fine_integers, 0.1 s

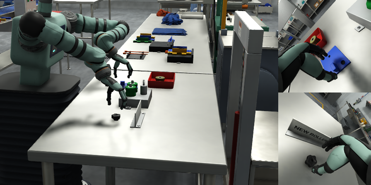R 466 -361 68, 0 0 -100, 88 -48 0, 56, tips 12 5 105, 20 73 106, 5 74 106. L 405 92 59, 0 0 -100, -98 -20 0, 50, tips 13 -7 105, 20 -70 106, 5 -70 106. Base. Camera 777 -1846 603, -14 94 -31, 99 15 1
46645,-36119,6752,26970,16048,3,5591,1241,512,10459,2034,7350,10574,508,7375,10575,40537,9167,5919,-24291,19901,62,5044,1323,-681,10484,2010,-7011,10555,522,-6959,10579,0,0,0

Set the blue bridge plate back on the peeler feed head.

46649,-36105,6754,26972,16049,6,5613,1235,543,10459,2030,7445,10571,504,7387,10574,40449,9187,3873,-24355,19829,68,3714,1220,-1495,10479,2010,-6457,10550,522,-6359,10579,-7,14,1
